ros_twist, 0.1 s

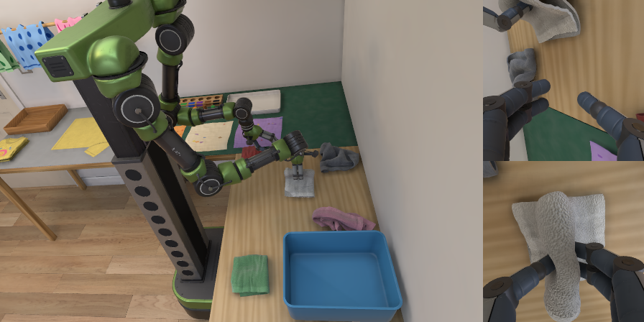R 492 41 79, 0 -2 -100, -2 -100 2, 8, tips 0 -12 143, 12 13 145, -12 13 145. L 380 185 111, 68 -15 -72, -71 15 -69, 30, tips 0 24 146, 12 -23 147, -12 -24 147. Base. Camera 508 -933 1062, -18 73 -66, 98 9 -17

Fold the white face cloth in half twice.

right_twist: {linear: {x: -0.003, y: -0.002, z: 0.070}, angular: {x: 0.03, y: -0.01, z: 0.09}}
right_gripper: {position: 0.000}
right_thumb: {thumb_x: 0.000, thumb_y: 0.000, thumb_z: 0.000}
right_index: {index_x: 0.000, index_y: 0.000, index_z: 0.000}
right_middle: {middle_x: 0.000, middle_y: 0.000, middle_z: 0.000}
left_twist: {linear: {x: 0.000, y: 0.000, z: 0.000}, angular: {x: 0.00, y: 0.00, z: 0.00}}
left_gripper: {position: 0.031}
left_thumb: {thumb_x: 0.000, thumb_y: 0.000, thumb_z: 0.000}
left_index: {index_x: 0.000, index_y: 0.000, index_z: 0.000}
left_middle: {middle_x: 0.000, middle_y: 0.000, middle_z: 0.000}
cmd_vel: {linear: {x: 0.000, y: 0.000}, angular: {z: 0.00}}
